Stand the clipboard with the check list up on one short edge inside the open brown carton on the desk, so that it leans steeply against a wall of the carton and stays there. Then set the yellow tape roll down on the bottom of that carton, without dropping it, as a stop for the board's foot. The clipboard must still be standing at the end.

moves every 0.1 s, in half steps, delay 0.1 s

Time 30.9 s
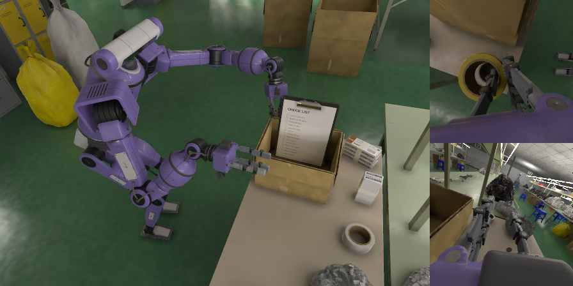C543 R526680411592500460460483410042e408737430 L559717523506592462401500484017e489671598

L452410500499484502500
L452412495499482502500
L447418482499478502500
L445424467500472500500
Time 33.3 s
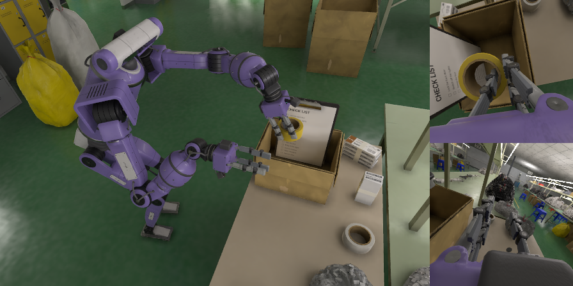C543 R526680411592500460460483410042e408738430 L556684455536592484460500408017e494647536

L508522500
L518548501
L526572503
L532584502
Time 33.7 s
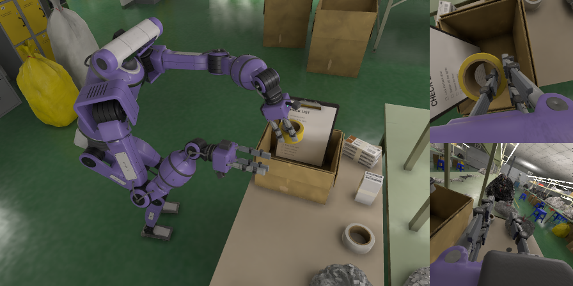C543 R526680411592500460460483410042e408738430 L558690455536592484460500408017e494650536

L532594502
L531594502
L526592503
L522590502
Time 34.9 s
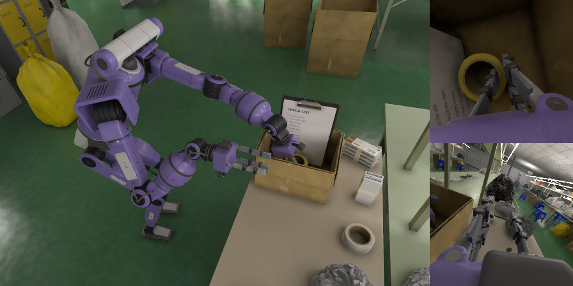C543 R526680411592500460460483410042e408737431 L569740456536592484460500408017e487672524

hold
L500506500
hold
hold
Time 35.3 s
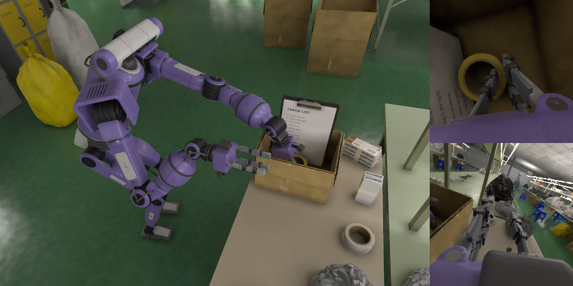C543 R526680411592500460460483410042e408737430 L569742456536592484460500408017e486673523

L500500500
hold
hold
hold
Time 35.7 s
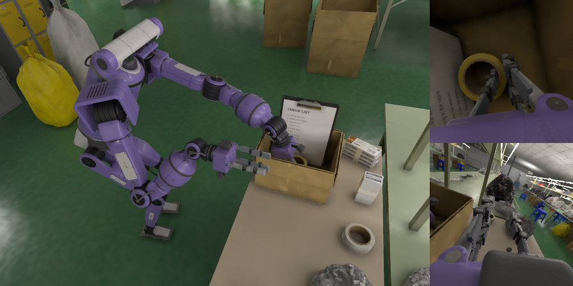C543 R526680411592500460460483410042e408738431 L569742456536592484460500408017e486673523

L500500500500500500525
hold
hold
hold
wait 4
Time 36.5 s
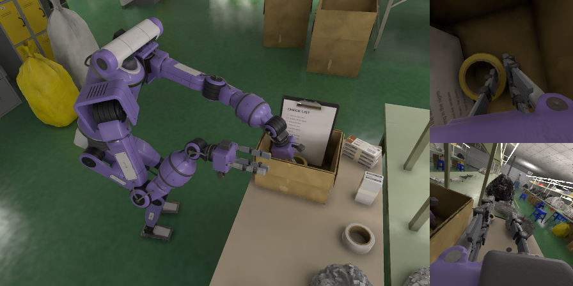C543 R526680411592500460460483410042e408738430 L569742456536592484460500408026e486673523

hold
hold
L500492500
L498472501
L495448505
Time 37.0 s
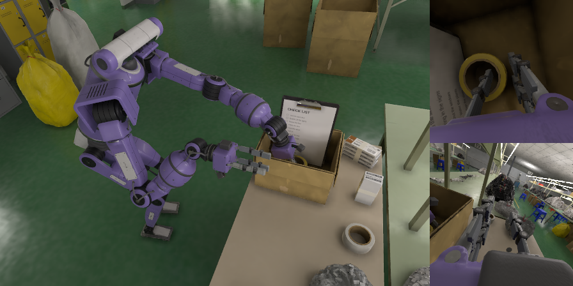C543 R526680411592500460460483410042e408738430 L569741456536592484460500408042e488672525

L490424506
L488408505
L486400505
L486400507
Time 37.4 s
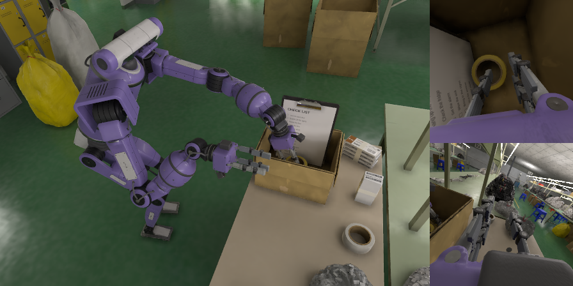C543 R526680411592500460460483410042e408737430 L567723457536592484460500408042e493664534

L486398507
L482400506499500502540
L475402508500500500540
L467406514502500501540
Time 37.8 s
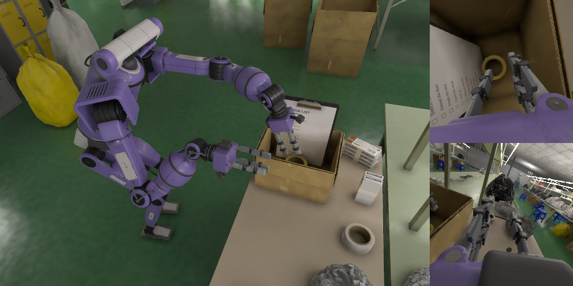C543 R526680411592500460460483410042e408738430 L564704459536592484460500408042e495656538

L457410520501500502540
L449418521499500502540
L447430521500500500540
L453444521500500500540
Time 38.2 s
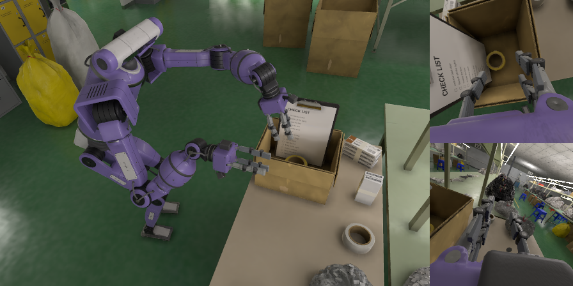C543 R526680411592500460460483410042e408738430 L553682463537592484460500408082e497646548

L465460515501500502540
L479474509501500502539
L491490502
hold
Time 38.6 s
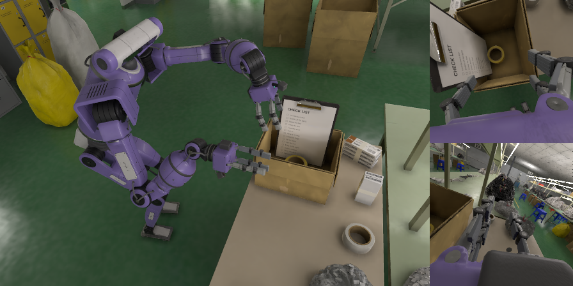C543 R526680411592500460460483410042e408738430 L547674466537592485460501408124e497643552

L500502500
L500500500
hold
hold
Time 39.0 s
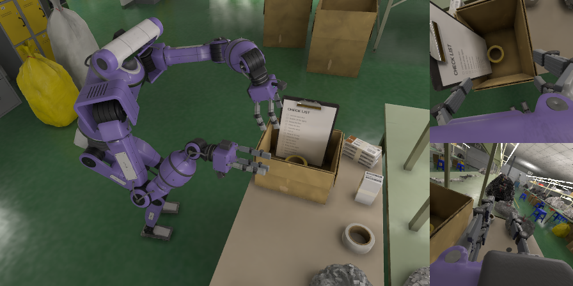C543 R526680411592500460460483410042e408738430 L546674466536592485460501408128e497643552

hold
hold
hold
hold
